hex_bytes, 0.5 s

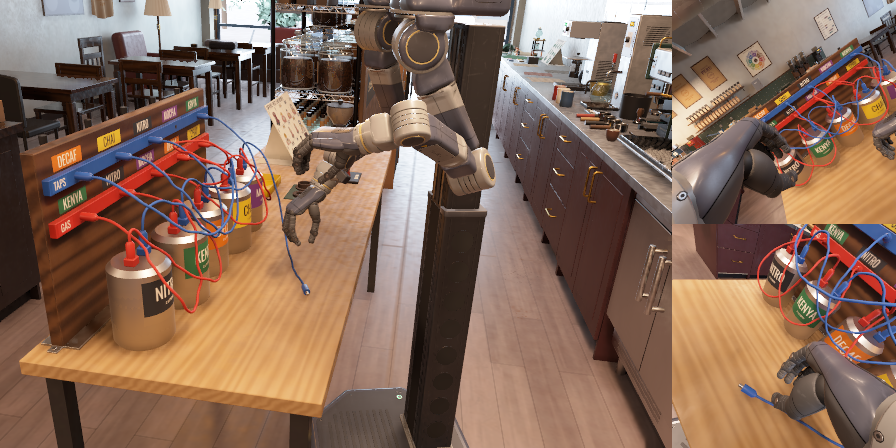R -56 595 1358, 9 99 -12, -94 4 -33, 21, tips 15 29 125, 21 65 126, 4 65 126, -13 65 121, -27 68 109. L -29 336 1109, -40 88 25, 83 47 -31, 26, tips 15 -26 124, 21 -67 125, 4 -68 125, -12 -68 122, -28 -70 110. Base. Camera 734, 2 37 93, 100 -4 0

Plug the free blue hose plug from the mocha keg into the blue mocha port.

898865BC36B876388FC728008008008008008008008008008008008008008008007FB801801800800800B91800800800800800800800800800800800800800800800800800800
